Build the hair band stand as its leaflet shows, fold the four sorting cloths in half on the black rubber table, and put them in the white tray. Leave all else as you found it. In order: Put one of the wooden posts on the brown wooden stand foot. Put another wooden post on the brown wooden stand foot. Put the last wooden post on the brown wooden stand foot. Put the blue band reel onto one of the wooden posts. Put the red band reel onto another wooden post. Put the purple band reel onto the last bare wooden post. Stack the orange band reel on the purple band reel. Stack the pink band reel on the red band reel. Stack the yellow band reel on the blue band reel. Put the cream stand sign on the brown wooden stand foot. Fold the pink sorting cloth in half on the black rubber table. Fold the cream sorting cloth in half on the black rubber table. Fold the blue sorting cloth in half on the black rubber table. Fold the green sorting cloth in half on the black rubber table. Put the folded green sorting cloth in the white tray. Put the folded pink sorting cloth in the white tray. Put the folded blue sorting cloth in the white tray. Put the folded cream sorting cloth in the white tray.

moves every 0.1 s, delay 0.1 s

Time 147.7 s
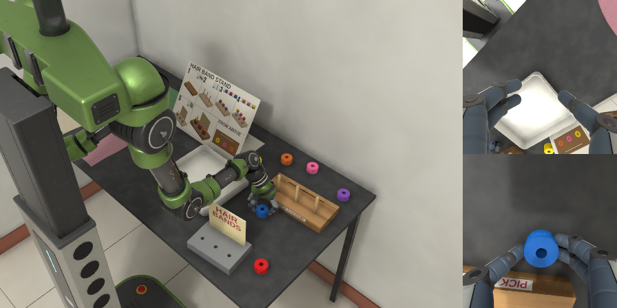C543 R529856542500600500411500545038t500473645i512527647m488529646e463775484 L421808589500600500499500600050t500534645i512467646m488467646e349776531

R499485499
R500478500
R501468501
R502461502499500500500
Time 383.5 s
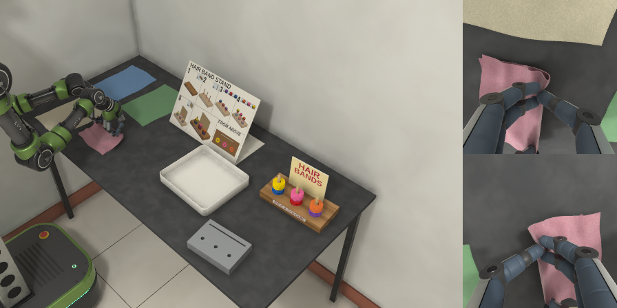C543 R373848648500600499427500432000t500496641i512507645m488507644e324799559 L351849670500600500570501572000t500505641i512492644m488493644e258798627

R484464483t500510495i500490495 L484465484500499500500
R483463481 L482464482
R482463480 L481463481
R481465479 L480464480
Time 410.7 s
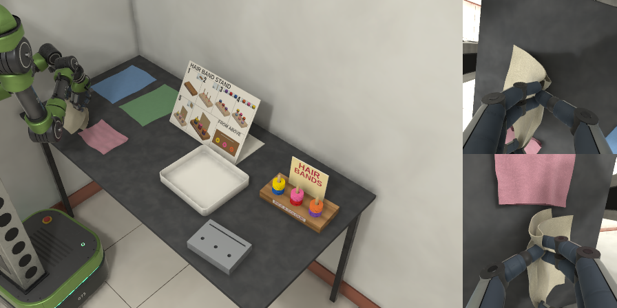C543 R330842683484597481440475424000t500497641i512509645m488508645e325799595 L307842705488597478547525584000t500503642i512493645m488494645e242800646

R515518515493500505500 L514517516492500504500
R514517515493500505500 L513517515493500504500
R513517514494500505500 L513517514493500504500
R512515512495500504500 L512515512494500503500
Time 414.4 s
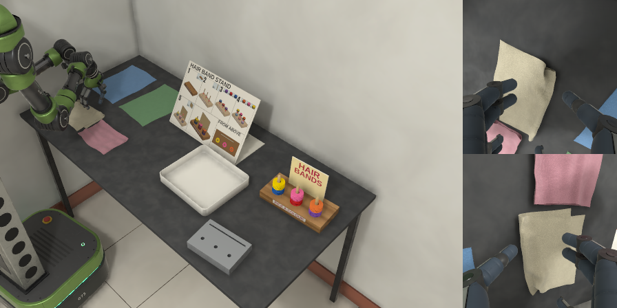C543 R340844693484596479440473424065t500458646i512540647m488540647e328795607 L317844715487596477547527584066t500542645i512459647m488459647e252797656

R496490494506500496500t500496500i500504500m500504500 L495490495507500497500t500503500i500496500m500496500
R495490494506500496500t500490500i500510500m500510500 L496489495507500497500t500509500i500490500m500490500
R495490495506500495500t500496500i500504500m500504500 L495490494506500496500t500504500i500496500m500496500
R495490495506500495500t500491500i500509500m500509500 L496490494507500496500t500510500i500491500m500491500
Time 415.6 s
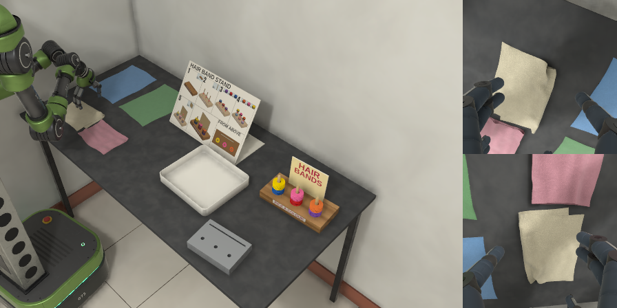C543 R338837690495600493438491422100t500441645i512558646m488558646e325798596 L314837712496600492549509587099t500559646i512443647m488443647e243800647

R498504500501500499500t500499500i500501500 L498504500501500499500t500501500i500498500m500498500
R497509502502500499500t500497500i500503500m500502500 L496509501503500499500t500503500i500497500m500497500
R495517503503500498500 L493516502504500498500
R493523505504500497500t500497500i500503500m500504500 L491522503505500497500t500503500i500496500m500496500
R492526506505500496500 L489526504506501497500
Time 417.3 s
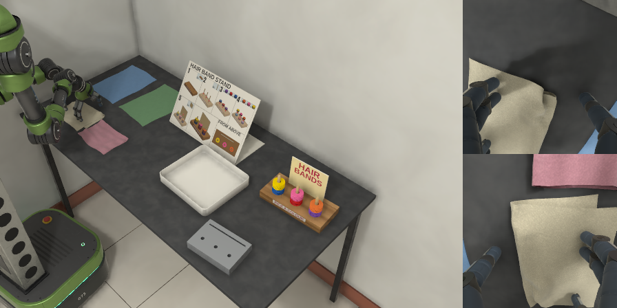C543 R334856694502600503438503422109t500436645i512563646m488563647e324799592 L309856715502600503550497586110t500564646i512437646m488438647e235801640

R504500502 L504500501
R505499502 L505500501
R505499502 L505499501
R505499501 L505499502
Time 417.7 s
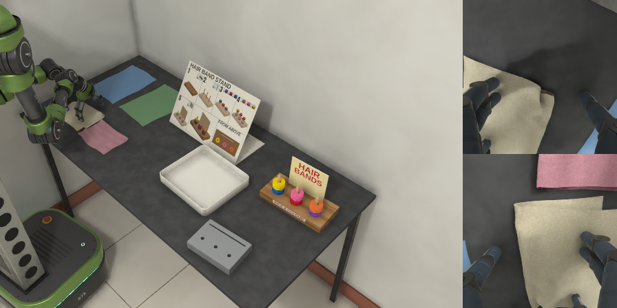C543 R335856694502600502438503422109t500436645i512563646m488563647e324799593 L310856716502600503550497586110t500564646i512437646m488438647e236801641

R504500501 L504499502
R504500501 L504499502
R505500501 L505499501
R505499501 L505499501
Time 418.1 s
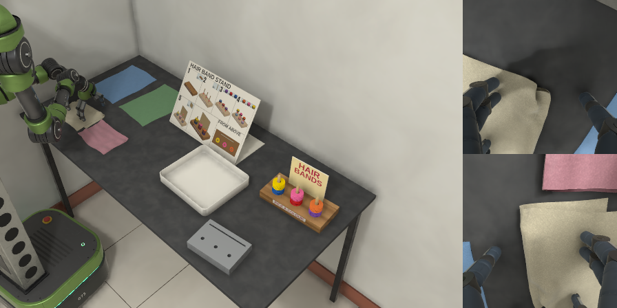C543 R337856695502600503438503422109t500436645i512563646m488563647e324799593 L312856716502600503550497586110t500564646i512437646m488438647e237801642

R505499501 L505500501
R505499501 L505500502
R504500502 L505500502
R504500502 L505499502
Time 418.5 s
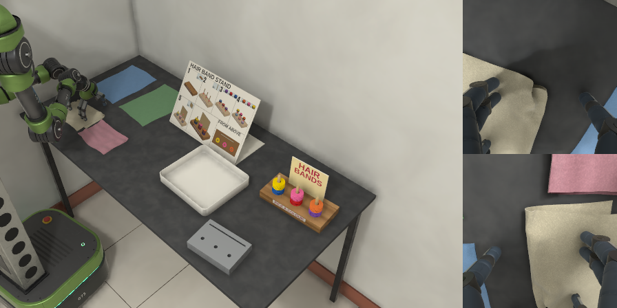C543 R338856696502600503438503422109t500436645i512563646m488563647e324799594 L314856717502600503550497586110t500564646i512437646m488438647e239800643

R504499502 L504499501
R505499502 L504499501
R505499502 L504499501
R505499501 L505499502
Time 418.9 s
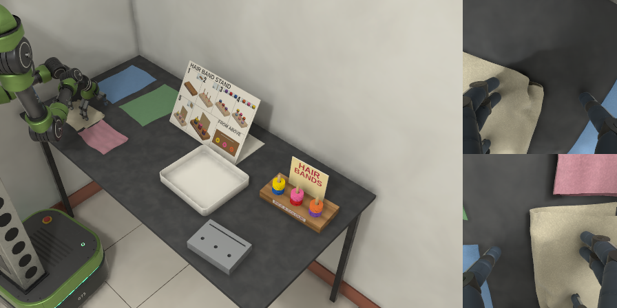C543 R340856696501600502438503422109t500436645i512563646m488563647e325799595 L315856718502600503550497586110t500564646i512437646m488438647e240800644

R505499501 L505499502
R505499501 L505499502
R505499502 L505499501
R505499502 L505499501
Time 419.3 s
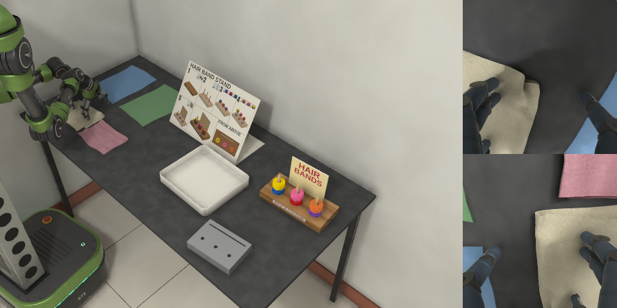C543 R341856697502600503438503422109t500436645i512563646m488563647e325798596 L317856719502600503550497586110t500564646i512437646m488438647e241800646

R504499502 L505500501
R504500501 L504500502
R504500501 L504499502
R504500501 L504499501
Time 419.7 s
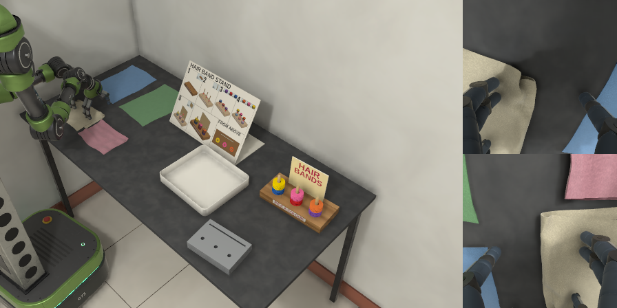C543 R343856698502600503438503422109t500436645i512563646m488563647e325798597 L318856719502600503550497586110t500564646i512437646m488438647e242800647

R503499501 L503499501
R502499500
hold
hold
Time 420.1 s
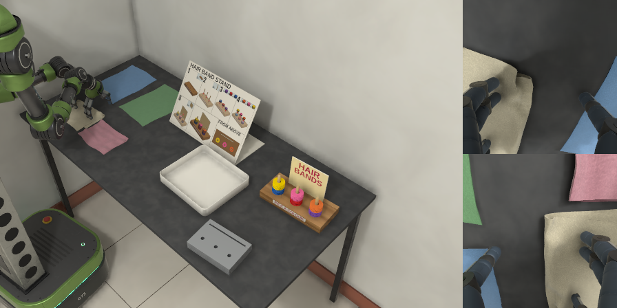C543 R344856699502600503438503422109t500436645i512563646m488563647e326798597 L319856720502600503550497586110t500564646i512437646m488438647e243800647

hold
R500502499 L500501499
R500503499 L500502499
R501503500 L501502499
R502502500 L502501500
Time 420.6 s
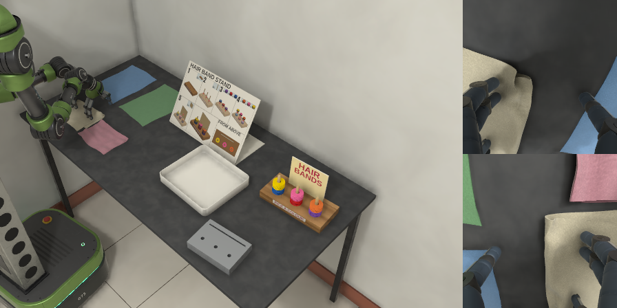C543 R344857698502600503438503422109t500436645i512563646m488563647e326798597 L319857720502600503550497586110t500564646i512437646m488438647e243800647

R503501501 L503500500
R503501501 L503500501
R504500501 L504500501
R504500501i500498501 L504500501i500501501m500500499
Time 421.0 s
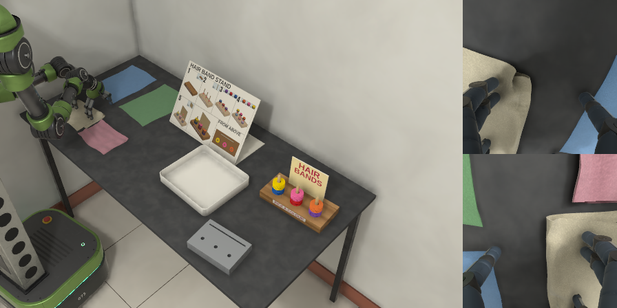C543 R345857699501600502438503422111t500436645i512565646m488564646e326798598 L320857720502600502550497586111t500564646i512436646m488437647e244800648

R504500501i500497501m500498501 L504499501
R503500501 L504499501
R503500501i500496501 L503500501
R504500501 L503500501m500500501
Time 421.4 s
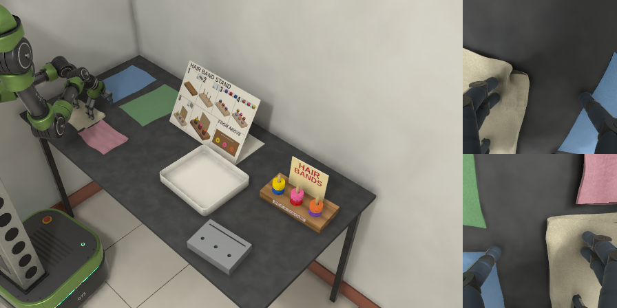C543 R346857699501600502438502422111t500436645i512565646m488564646e326798598 L321857721502600503550497586111t500564646i512436647m488437646e245799649

R504500501i500496501m500497500 L503500501
R504500501i500496501 L504500501i500503501
R504500501i500496501 L504500501i500503500
R504500501m500498501 L504500501m500501500
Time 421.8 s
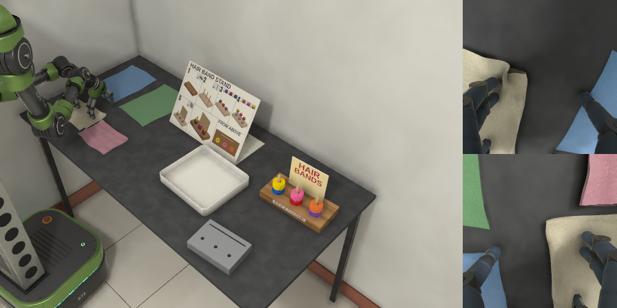C543 R347857700501600502438502422110t500436645i512564646m488563646e326798599 L323857721502600503550497586111t500564646i512436647m488436647e246799649

R504500501i500495501 L503500501i500503500
L504499501m500502500
R503501500 L504499501i500503501
R503501500
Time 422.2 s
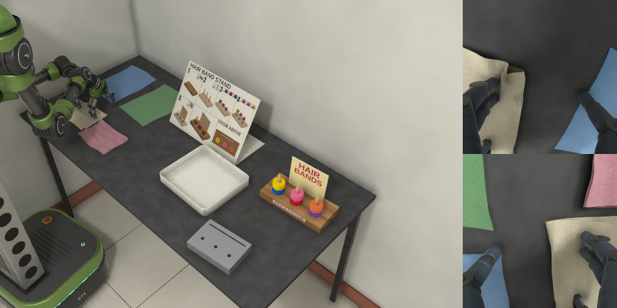C543 R348857700501600502438502422109t500436645i512563647m488563647e327797600 L324857722502600502550497586110t500564646i512437646m488437647e247799650

R503501500 L502500501
L501500500i500501500
Lm500499500
Lm500499500
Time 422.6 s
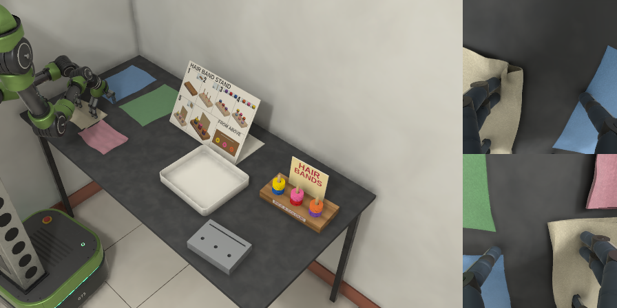C543 R349857701501600502438502422109t500436645i512563647m488563647e327797600 L324857722502600503550497586110t500564646i512438647m488437647e248799651

Rm500499500 Lm500499500
Lm500501500
Lm500501500
R501501500 L501500500
R502501501 L502500501i500501501
R503501501 L503500501
R503500501 L503500501i500501501
R503500501 L503500501
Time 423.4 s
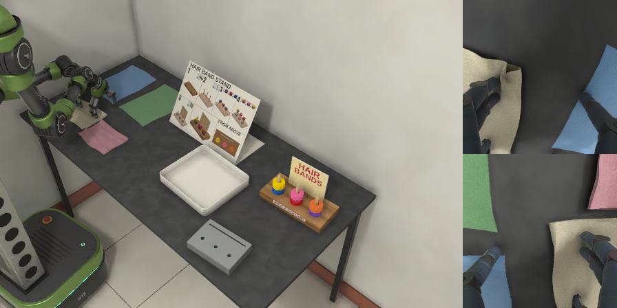C543 R350857701501600502438502422110t500436645i512563646m488563647e327797601 L325857722502600503550497586110t500564646i512436647m488437646e248799651

R504500502 L504500501i500502500
L504500502
R504500502 L504499502
R504501502 L503499502
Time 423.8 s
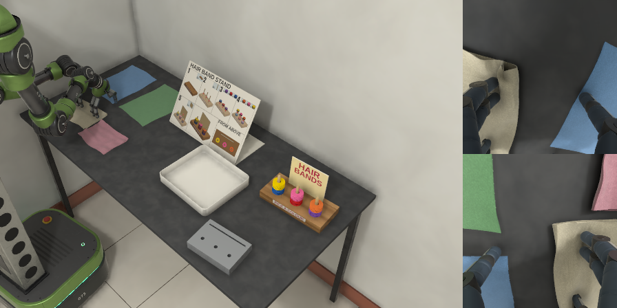C543 R351857702501600502438502422110t500436645i512563646m488563647e327797601 L326857723502600502550497586111t500564646i512436647m488437646e249798652

L503500502
R503501501 L503500501i500502500
R503500501 L503500501
R504500501 L503500501
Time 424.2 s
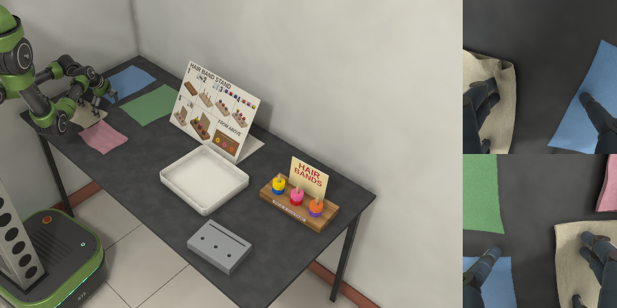C543 R352857702501600502438502422110t500436645i512563646m488563647e328797602 L327857724502600503550497586110t500564646i512437646m488437646e250798653

R504501501 L503500501
R502501501 L503499501i500501501
hold
Ri500496502
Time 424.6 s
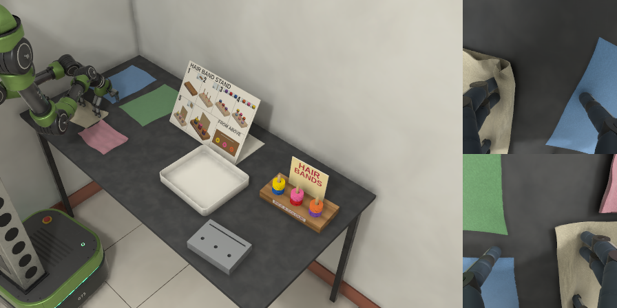C543 R353857703501600502438502422110t500436645i512563646m488563647e328797603 L328857724502600503550497586110t500564646i512437647m488437646e251798653

L500500500
R500500500501500499500
Li500501500
R500501499i500495501
Rm500501500
R500499499 L499498499
R500496499 L499495499
R499492499 L499491499
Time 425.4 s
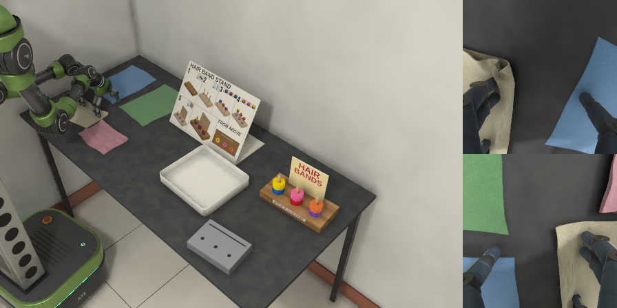C543 R353857703501600502438502422110t500436645i512564647m488563647e328796603 L328857724502600503550497586110t500564646i512437647m488437646e251798653

R499487499i500496500 L499486498i500499500
R498483498i500500499 L499482498i500499500
R497480498t500502500m500497500 L498481498t500497500i500502500m500502500
R495480499t500507501i500499500m500495501 L497480499t500494501i500505501m500505501
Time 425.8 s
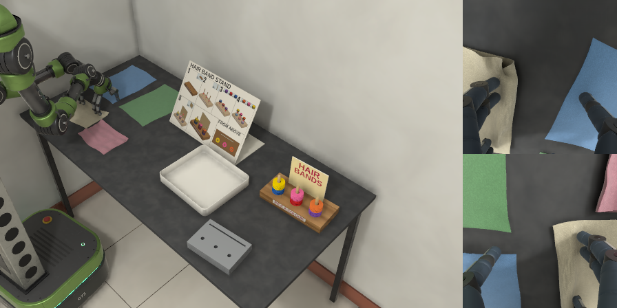C543 R353854703502600503438503422108t500436645i512559648m488563647e328797602 L328854724502600503550497586110t500564646i512437647m488437646e251798653

R494480500500501500500t500504500i500498499m500497500 L495481500t500498500i500503500m500504500
R492480501t500504500i500498500m500498500 L493480502500499500500t500497500i500502500
R491479502499502500500t500510501i500492501m500492501 L492480502499499501500t500491501i500507501m500508501
R490479502t500503500i500497500m500496500 L491479503t500497500i500503500m500504500
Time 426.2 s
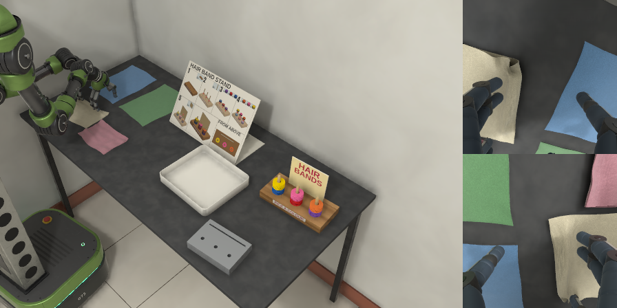C543 R351848703502600503437503422100t500441646i512558647m488560647e327797602 L327848724502600503550497586102t500561646i512441647m488441647e250798653

R490479502499502501500t500504500i500496500m500496500 L491478503t500497500i500503500m500504500
R490479502i500498499m500498499 L491478503t500498499i500502499m500503499
R490478503t500503499i500497499m500497499 L491478503i500503499m500504499
R490478502499501501500t500503500i500496500m500496500 L491479502499499501500t500497500m500504500
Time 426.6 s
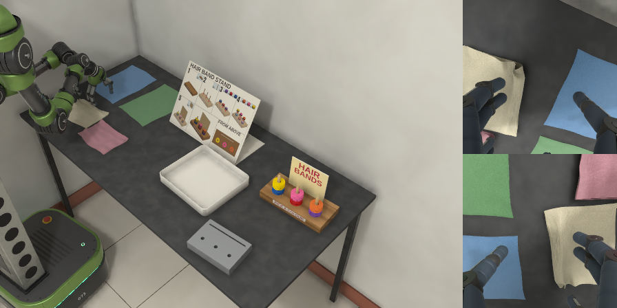C543 R348841704502600502436502423090t500447646i512553647m488554647e327796604 L324841726501600502550498587092t500555646i512445647m488447647e250798653

R489478502499502500500t500504500i500495500m500495500 L491479503t500496500i500504500m500505500
R489479502t500504500m500495500 L491479503t500496500i500505500
R489480502t500504500i500496500m500496500 L491480503i500505500m500504500
R492483502500501500500t500502500i500498500m500499500 L493483502499500500500t500496500i500505500
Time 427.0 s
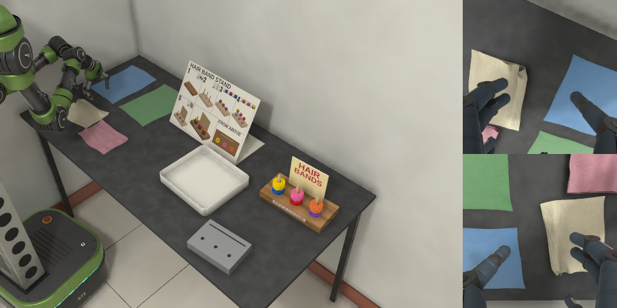C543 R345835705501600501435501424081t500451646i512548647m488549647e326795606 L321835727500600501549499587083t500551646i512449647m488452646e250798654

R494487501t500509500i500492500m500493500 L495487501t500496500i500503500m500504500
Rt500504500i500497500m500497500 Lt500489499i500508500m500509500
Rt500511499i500491500m500491500 Lt500497500i500503500m500503500
Rt500496500i500503500m500501500 Lt500501500i500499500m500498500
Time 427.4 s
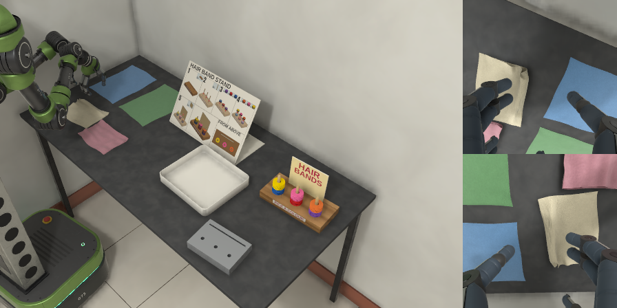C543 R343830706501600501434502425069t500457646i512543647m488544647e326795608 L320830727501600500549499587073t500545646i512455647m488457646e250798655

Li500497500
L499499499i500498500
hold
R500499499 L500499500
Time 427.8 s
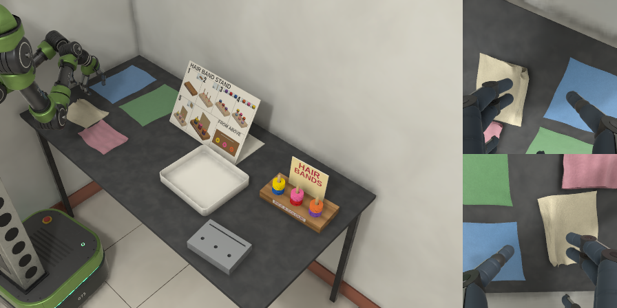C543 R343830706501600501434501425073t500454646i512544647m488544647e326795608 L320830727500600500549500587074t500546646i512455647m488455646e250798655

R502497502 L502497502
R505495506500501501500t500501500i500499500m500499500 L505495506i500501500m500501500
R511491514499501501500t500505500i500496500m500496500 L511490513500500501500t500495500i500504500m500504500
R517486521t500503500i500497500m500497500 L516486521500501501500t500497500i500503500m500503500
